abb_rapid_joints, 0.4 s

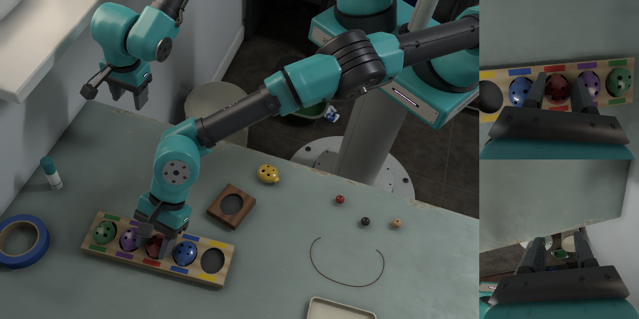R joints -7 55 66 -23 63 -4, 782 -219 130, 1 0 -100, 38 -93 0, 48. L joints -14 80 41 -52 46 61, 934 69 40, 49 18 -85, 34 -94 0, 43. Camera 1141 501 963, -42 -42 -81, -75 66 4
T_ROB_R: MoveAbsJ [-7.1,54.5,66.3,-22.5,63.0,-4.3], vmax, fine, tool0;
T_ROB_R: g_MoveTo 48.4;
T_ROB_L: MoveAbsJ [-14.1,80.2,40.7,-51.9,46.1,61.3], vmax, fine, tool0;
T_ROB_L: g_MoveTo 43.4;

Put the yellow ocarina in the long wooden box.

T_ROB_L: MoveAbsJ [-14.1,80.1,40.6,-51.9,46.2,61.2], vmax, fine, tool0;
T_ROB_L: g_MoveTo 58.4;
